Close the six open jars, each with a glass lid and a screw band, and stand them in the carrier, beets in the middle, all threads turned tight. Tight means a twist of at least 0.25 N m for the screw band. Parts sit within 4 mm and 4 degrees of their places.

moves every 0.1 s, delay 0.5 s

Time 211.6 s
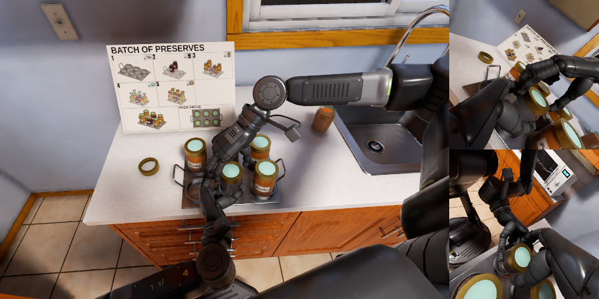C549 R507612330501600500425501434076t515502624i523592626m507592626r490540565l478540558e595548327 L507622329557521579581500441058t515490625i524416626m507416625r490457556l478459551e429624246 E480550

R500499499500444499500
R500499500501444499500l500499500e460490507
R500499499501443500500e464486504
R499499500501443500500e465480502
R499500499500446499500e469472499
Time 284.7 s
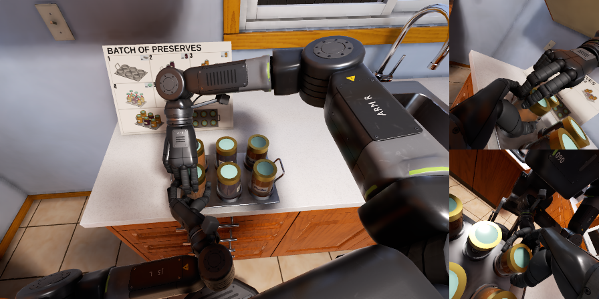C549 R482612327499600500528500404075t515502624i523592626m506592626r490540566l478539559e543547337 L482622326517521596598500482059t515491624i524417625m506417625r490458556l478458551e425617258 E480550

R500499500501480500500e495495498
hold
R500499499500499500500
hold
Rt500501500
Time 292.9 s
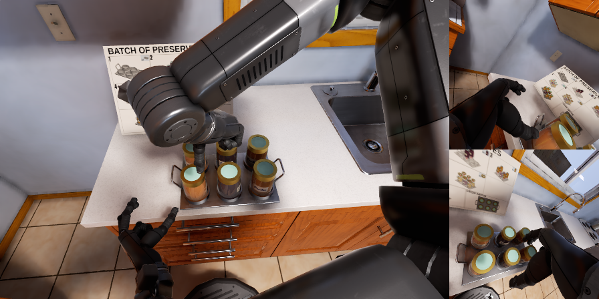C549 R498585324501600500554500584086t515496625i524597626m507598625r490541566l479539559e551506325 L461615305517521596598500482086t515504624i524402626m506403625r490460566l479461559e411622221 E480550

hold
hold
hold
hold
hold
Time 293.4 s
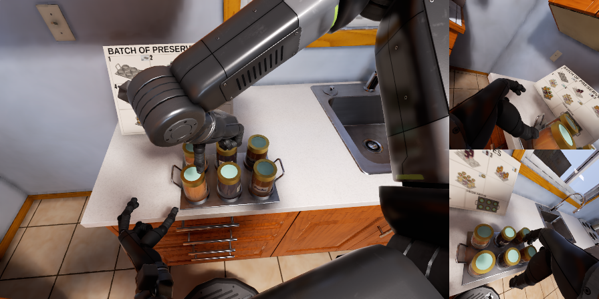C549 R498585324501600500554500584086t515496625i524597626m507598625r490541566l479539559e551506326 L461615305517521596598500482086t515504624i524402626m506403625r490460566l479461559e411622221 E480550

hold
hold
hold
hold
hold
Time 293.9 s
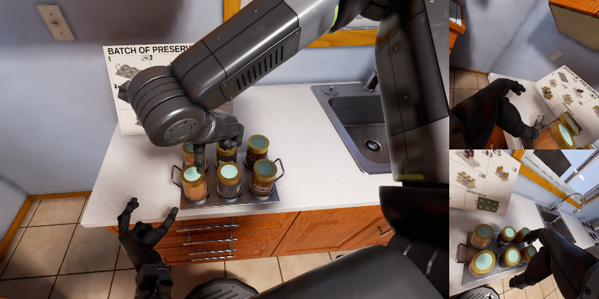C549 R498585324501600500554500584086t515496625i524597626m507598625r490541566l479539559e551506325 L461615305517521596598500482086t515504624i524402626m506403625r490460566l479461559e411622221 E480550

done
